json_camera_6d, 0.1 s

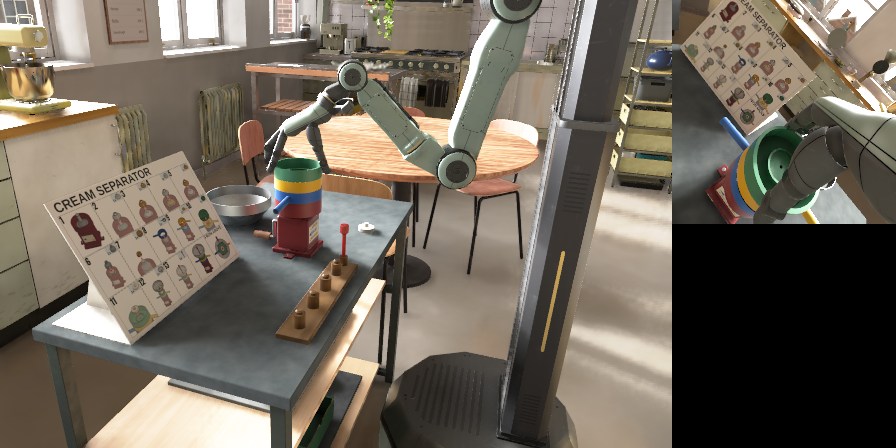R -96 -143 1315, -6 91 41, -100 -5 -4, 115, tips 19 -16 146, 27 126 149, 5 124 150, -16 120 145. Base. Camera 599, 3 -93 -38
{"arm": {"position": [-0.096, -0.143, 1.315], "rotation": [0.017, 0.407, -0.913, -0.998, -0.046, -0.039], "gripper": 0.115, "thumb": [0.019, -0.016, 0.146], "index": [0.027, 0.126, 0.149], "middle": [0.005, 0.124, 0.150], "ring": [-0.016, 0.120, 0.145]}, "base": [0.000, 0.000, 0.000]}

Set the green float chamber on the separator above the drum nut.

{"arm": {"position": [-0.096, -0.141, 1.316], "rotation": [0.008, 0.414, -0.910, -0.999, -0.046, -0.030], "gripper": 0.115, "thumb": [0.019, -0.014, 0.147], "index": [0.027, 0.126, 0.149], "middle": [0.005, 0.125, 0.150], "ring": [-0.016, 0.121, 0.146]}, "base": [0.000, 0.000, 0.000]}
